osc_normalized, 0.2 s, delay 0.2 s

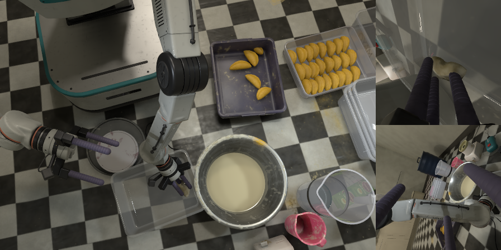R 540 -50 457, 53 83 -17, 77 -56 -31, 116. L 653 125 40, 63 27 -73, -67 -28 -68, 32. Camera 704 123 1193, -25 8 -96, 28 96 0

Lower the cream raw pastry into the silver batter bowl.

[0.000, 0.000, 0.000, 0.000, 0.000, 0.000, -1.00, -0.045, -0.013, 0.113, 0.000, 0.000, 0.000, 0.45]
